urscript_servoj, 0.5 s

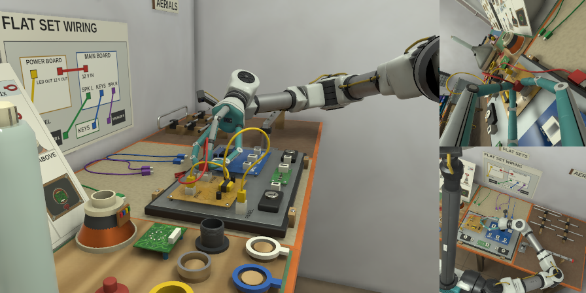R joints 83 54 -74 107 -50 45 -70, 563 47 809, -3 92 -40, 8 -40 -91, 13, tips 0 -6 199, 20 14 200, -8 4 200. Torso joints 116. Base. Camera 315 671 1042, 32 -90 -29, -94 -34 1
servoj([1.4403, 0.9439, -1.2829, 1.8711, -0.8736, 0.7933, -1.2294])
rq_move(236)
set_thumb([0.000, -0.006, 0.199])
set_index([0.020, 0.014, 0.200])
set_middle([-0.008, 0.004, 0.200])
set_torso([0.116])
set_base([0.000, 0.000, 0.0000])

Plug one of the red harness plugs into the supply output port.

servoj([1.4310, 0.9453, -1.2864, 1.8646, -0.8779, 0.7958, -1.2371])
rq_move(254)
set_thumb([0.000, -0.004, 0.199])
set_index([0.008, 0.004, 0.198])
set_middle([0.002, 0.002, 0.197])
